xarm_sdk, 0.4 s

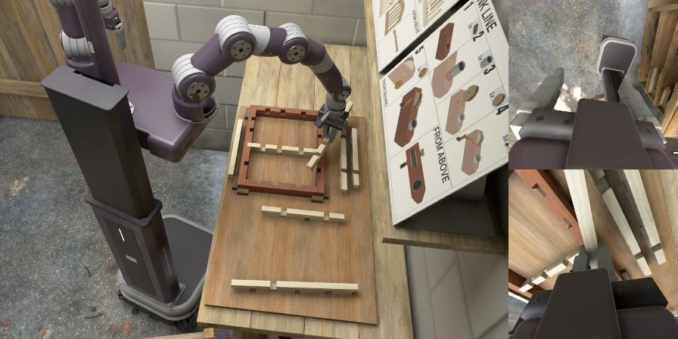R 376 -521 108, 0 -1 -100, -7 -100 1, 17. L 280 302 301, 0 1 -100, 0 -100 -1, 94. Base. Camera -745 -743 1302, 57 26 -78, 44 -90 2
right.set_servo_cartesian([376.1, -521.3, 108.5, 179.5, 0.2, -4.3])
right.set_gripper_position(156)
left.set_servo_cartesian([280.0, 302.0, 300.7, -179.6, -0.2, 0.0])
left.set_gripper_position(850)
base.move(0.0, 0.0, 0.0)

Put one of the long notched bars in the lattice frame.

right.set_servo_cartesian([366.7, -487.1, 108.6, 179.6, 0.3, -35.8])
right.set_gripper_position(1)
left.set_servo_cartesian([279.9, 302.3, 300.6, -179.7, -0.3, 0.0])
